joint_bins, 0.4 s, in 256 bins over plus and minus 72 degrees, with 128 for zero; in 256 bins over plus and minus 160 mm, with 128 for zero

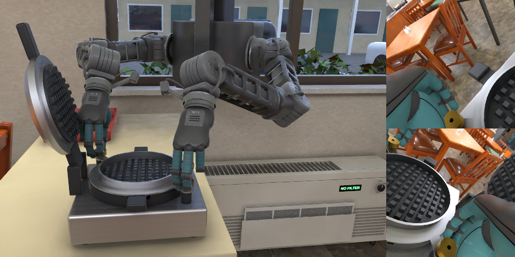R joints 89 14 -86 65 69 -60 31, 696 15 967, 0 -1 -100, 91 42 0, 30, tips 15 24 124, 24 68 125, 6 69 125, -11 41 58. L joints 65 24 -39 67 27 -84 38, 740 271 969, 0 0 -100, -95 -31 0, 29, tips 15 -24 124, 24 -69 125, 6 -68 125, -10 -42 58. Torso joints 281. Base. Camera 1284 560 1261, -85 -43 -29, -46 89 2

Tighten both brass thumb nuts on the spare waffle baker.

122 124 142 108 161 126 51 80 128 128 128 128 129 128 128 129 128 128 127 131 135 115 125 112 106 108 170 79 128 128 128 128 128 128 128 127 128 128 129 131 129 128 128 128
